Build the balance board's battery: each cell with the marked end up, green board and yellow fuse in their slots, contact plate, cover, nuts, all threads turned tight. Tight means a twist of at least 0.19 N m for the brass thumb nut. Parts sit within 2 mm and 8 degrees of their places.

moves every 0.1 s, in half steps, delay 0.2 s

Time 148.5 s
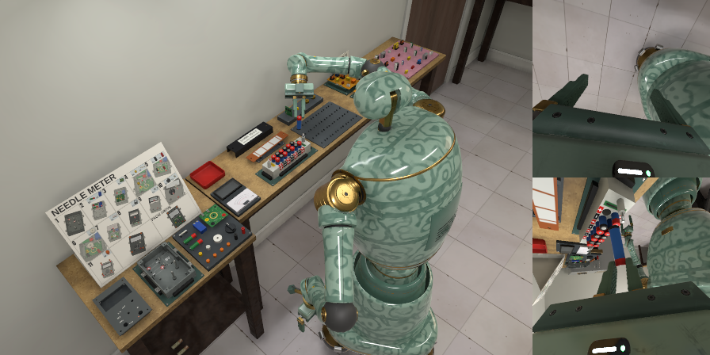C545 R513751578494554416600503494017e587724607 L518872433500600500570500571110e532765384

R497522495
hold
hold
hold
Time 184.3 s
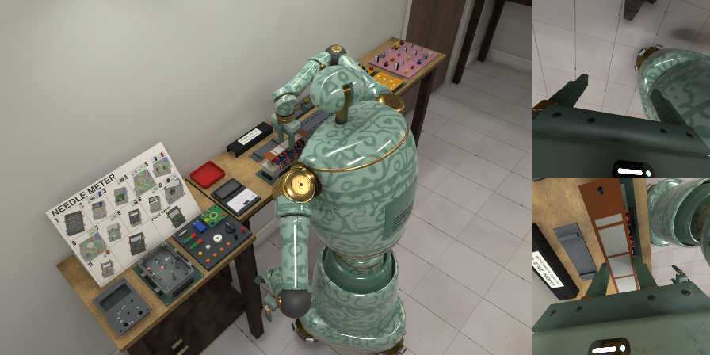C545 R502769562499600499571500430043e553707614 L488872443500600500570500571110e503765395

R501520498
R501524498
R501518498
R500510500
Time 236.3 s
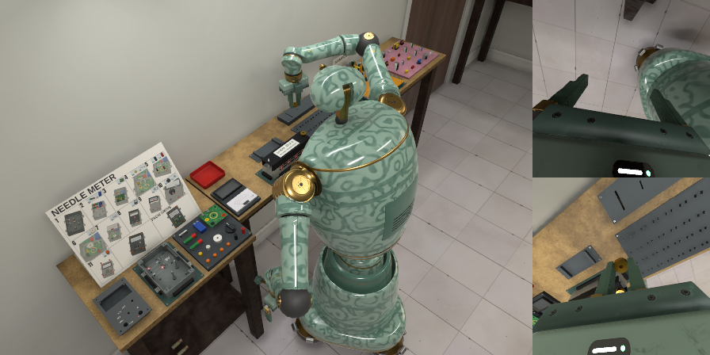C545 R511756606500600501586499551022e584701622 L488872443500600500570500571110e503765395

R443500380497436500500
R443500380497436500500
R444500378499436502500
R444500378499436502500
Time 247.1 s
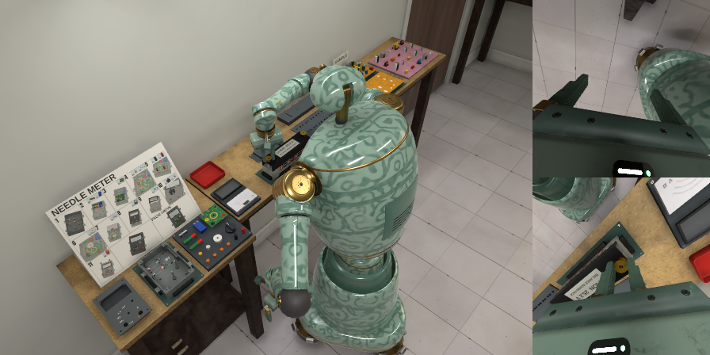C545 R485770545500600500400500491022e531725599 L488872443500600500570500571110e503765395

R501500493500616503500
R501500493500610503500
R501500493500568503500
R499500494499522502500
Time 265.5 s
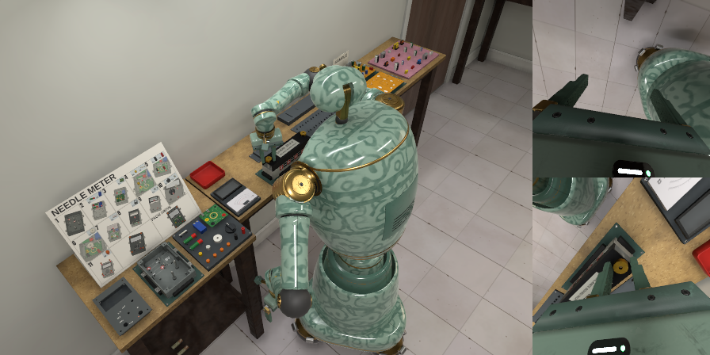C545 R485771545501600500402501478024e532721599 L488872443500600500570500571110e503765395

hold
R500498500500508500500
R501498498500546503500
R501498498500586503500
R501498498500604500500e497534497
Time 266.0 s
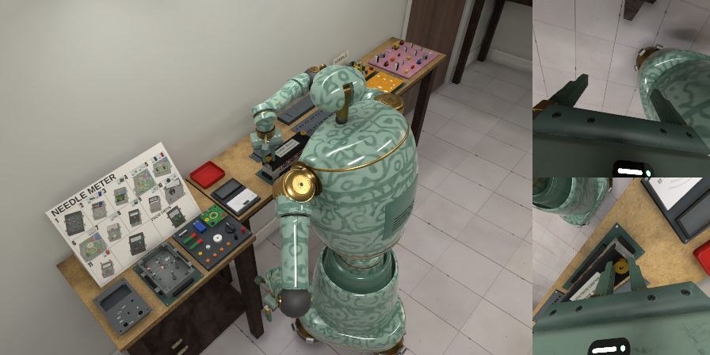C545 R485771545501600500402501480024e532721599 L488872443500600500570500571110e503765395

R501500498500608500500
R503500497500608500500
R504500498500604500500
R504500498500566500500
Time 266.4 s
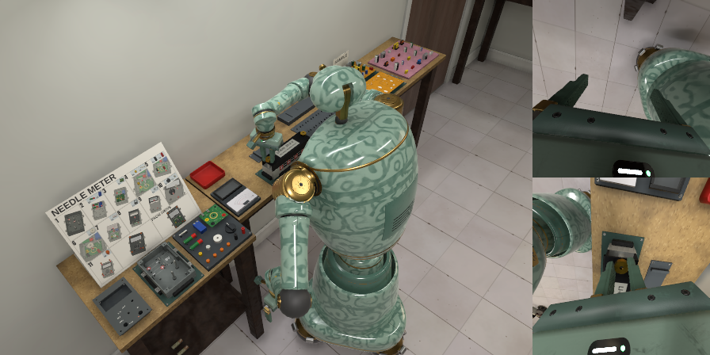C545 R484771545500600500412500548023e531727598 L488872443500600500570500571110e503765395

hold
hold
R504500498500502497500
hold
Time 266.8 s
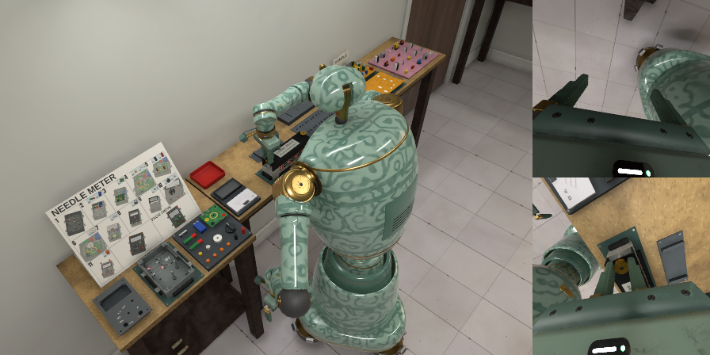C545 R484771545499600500445500584024e531731598 L488872443500600500570500571110e503765395

hold
R505500497500500500526
hold
R504500498
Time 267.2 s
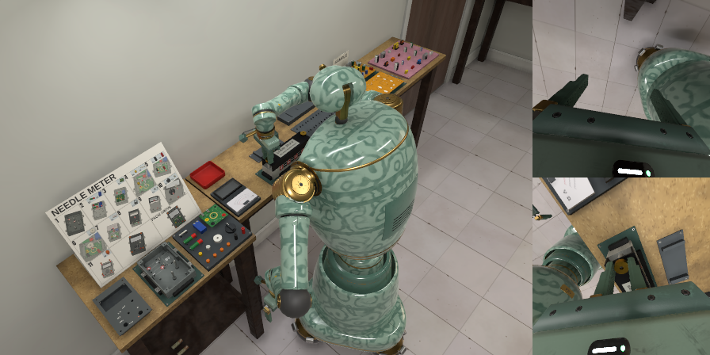C545 R484771545500600500446500584024e531730598 L488872443500600500570500571110e503765395

hold
R500494500
R501464498
R504430495
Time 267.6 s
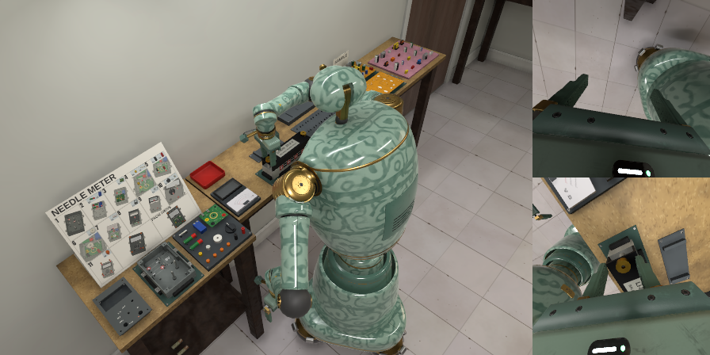C545 R485771544500600500446500584050e531731598 L488872443500600500570500571110e503765395

R514410486
R524406476
R531414468
R528432469
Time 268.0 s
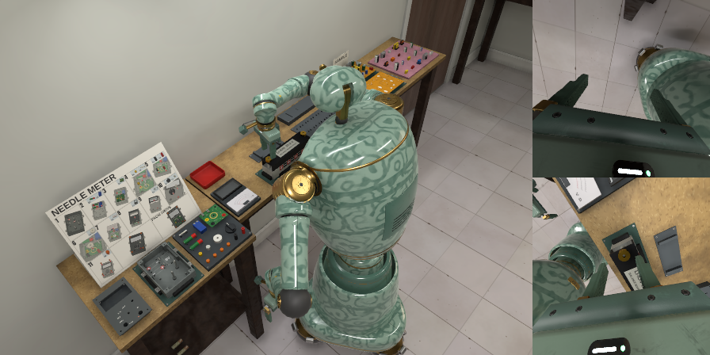C545 R487756542500600500446500584050e530718597 L488872443500600500570500571110e503765395

R518460481
hold
hold
hold
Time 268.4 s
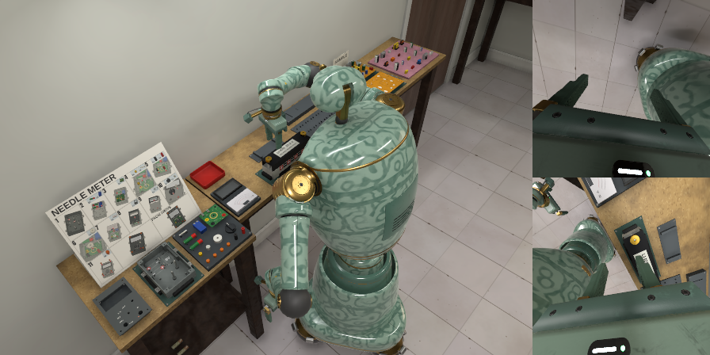C545 R492743537500600500446500584050e529712594 L488872443500600500570500571110e503765395

hold
hold
hold
hold
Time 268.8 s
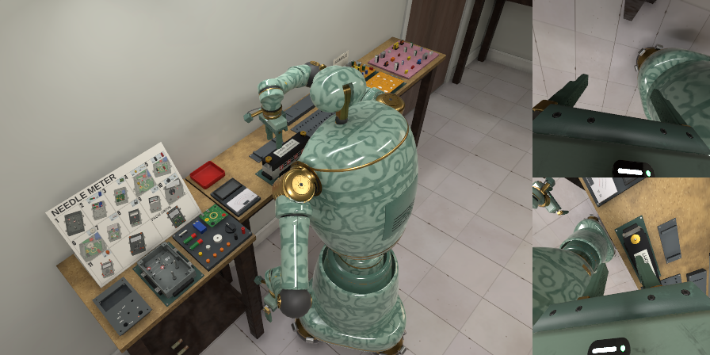C545 R492744537500600500446500584050e529712595 L488872443500600500570500571110e503765395

hold
hold
hold
hold
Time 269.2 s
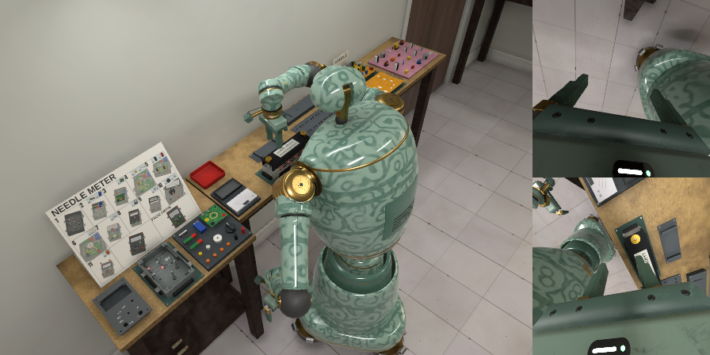C545 R492744537500600500446500584050e529712595 L488872443500600500570500571110e503765395

hold
hold
hold
hold
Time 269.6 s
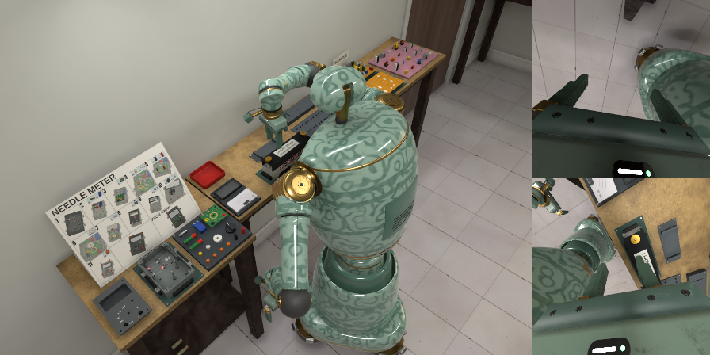C545 R492744537500600500446500584050e529712595 L488872443500600500570500571110e503765395

done
